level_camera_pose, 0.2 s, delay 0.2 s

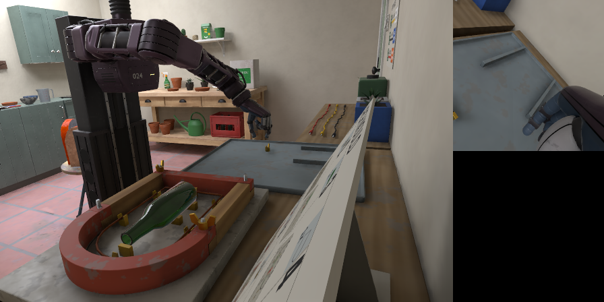R 96 230 910, 0 100 0, 97 0 -25, 16, tips 13 19 104, 13 59 106, 5 36 62, -8 34 56, -18 33 50. Base. Camera 321, -2 29 96, 100 6 0
R524557477500600500597500475016t500500500i500500500m500500500r500500500l500500500 B500500500

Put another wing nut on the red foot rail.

R532565499501600500600499502016t500499500r500500499l500500499
